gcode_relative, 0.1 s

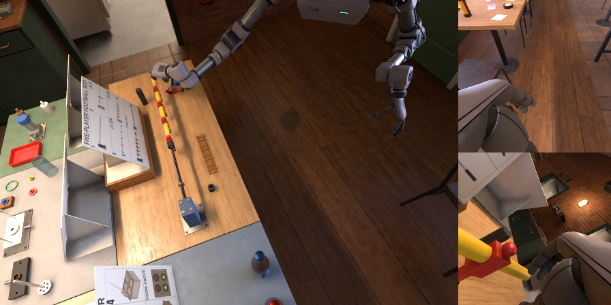R 416 -750 988, -36 -45 -82, 21 -89 40, 39, tips 15 20 124, 23 74 126, 5 74 125, -11 40 66, -27 38 59. L 301 345 915, 29 -42 -86, -35 -88 31, 96, tips 15 12 123, 26 -105 124, 5 -106 125, -16 -106 122, -40 -102 103. Base. Camera 1223 150 1873, -47 -33 -82, -42 90 -11

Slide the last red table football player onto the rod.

T1 G91 G1 X-3.4 Y2.0 Z-3.1 A-0.5 B-2.9 C-2.5 S38.8
